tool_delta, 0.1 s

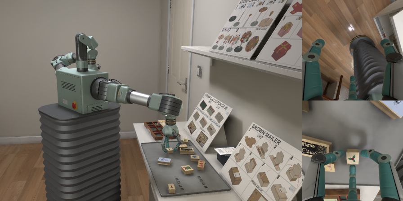R 118 656 1446, 0 100 0, -96 0 28, 47, tips 0 -32 146, 27 16 146, -27 16 146. L -419 393 1955, 0 100 0, 100 0 9, 142, tips 0 82 147, 71 -41 147, -71 -41 147. Base. Camera 1507, 0 25 97, 100 -2 0

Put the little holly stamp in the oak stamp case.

R500500500500500500494t500504500i496498500m504498500 L500500500 B500500500
